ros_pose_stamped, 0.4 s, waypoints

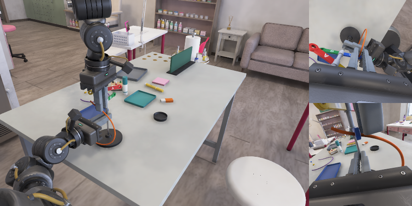R 487 149 100, 91 42 0, 42 -91 0, 6. L 460 107 170, 0 0 -100, -80 -60 0, 13. Base. Camera 297 -445 508, 47 73 -50, 86 -51 6
right_pose: {position: {x: 0.4874, y: 0.1485, z: 0.0996}, orientation: {x: -0.689, y: -0.151, z: -0.692, w: 0.152}}
right_gripper: {position: 0.0057}
left_pose: {position: {x: 0.4604, y: 0.1074, z: 0.1701}, orientation: {x: 0.894, y: -0.447, z: 0.000, w: 0.000}}
left_gripper: {position: 0.0129}
base: {forward: 0.0000, left: 0.0000, turn_left: 0.000}

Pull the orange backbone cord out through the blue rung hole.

right_pose: {position: {x: 0.4875, y: 0.1488, z: 0.0994}, orientation: {x: -0.689, y: -0.151, z: -0.692, w: 0.152}}
right_gripper: {position: 0.0002}
left_pose: {position: {x: 0.4548, y: 0.1079, z: 0.1891}, orientation: {x: 0.884, y: -0.453, z: -0.086, w: -0.071}}
base: {forward: 0.0004, left: 0.0000, turn_left: -0.001}
